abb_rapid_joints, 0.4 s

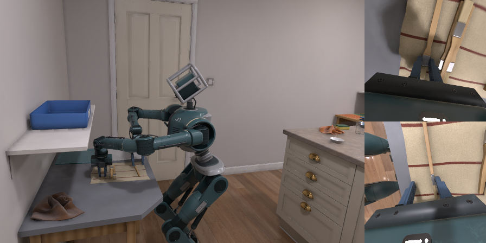R joints 89 38 -99 125 84 -69 -7, 335 -59 787, -1 23 -97, 100 8 1, 50. L joints 88 14 -98 67 99 -72 -42, 549 21 776, -1 -20 -98, -100 4 0, 19. Torso joints 266. Base. Camera 565 1397 1426, -32 -92 -24, -95 32 4
T_ROB_R: MoveAbsJ [88.8,37.6,-99.5,125.3,84.2,-69.2,-6.9], vmax, fine, tool0;
T_ROB_R: g_MoveTo 49.8;
T_ROB_L: MoveAbsJ [87.6,14.3,-98.1,66.7,99.4,-72.4,-41.9], vmax, fine, tool0;
T_ROB_L: g_MoveTo 18.9;
Set_torso [265.9];
Set_base [0.0,0.0,0.0];

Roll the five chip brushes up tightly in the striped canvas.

T_ROB_R: MoveAbsJ [88.7,37.4,-99.3,124.3,84.7,-69.4,-7.7], vmax, fine, tool0;
T_ROB_L: g_MoveTo 14.7;
Set_base [0.0,0.1,0.0];
